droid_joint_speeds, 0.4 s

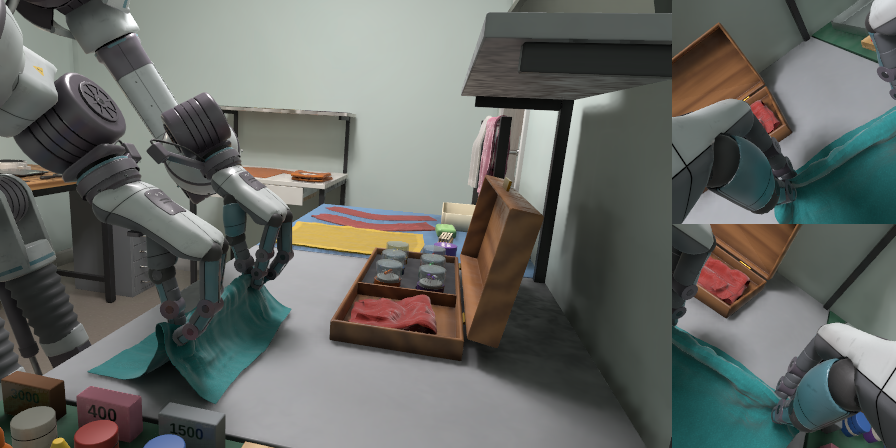R joints 88 78 -119 132 12 -56 95, 460 -341 854, 0 1 -100, 99 -14 0, 0, tips 22 50 154, 30 68 155, 6 62 155. L joints 42 14 -65 114 2 -90 56, 505 -158 855, 1 -1 -100, -97 23 -1, 0, tips 21 -47 154, 30 -64 155, 6 -62 154. Torso joints 541. Camera 648 -844 1096, -3 98 -22, 100 5 6

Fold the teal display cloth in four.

[0.07, 0.06, 0.08, 0.06, 0.10, -0.03, -0.11, 1.00, 0.000, 0.000, 0.000, 0.000, 0.000, 0.000, 0.000, 0.000, 0.000, 0.05, -0.03, 0.04, 0.05, 0.01, -0.08, -0.03, 1.00, 0.000, 0.000, 0.000, 0.000, 0.000, 0.000, 0.000, 0.000, 0.000, 0.000]
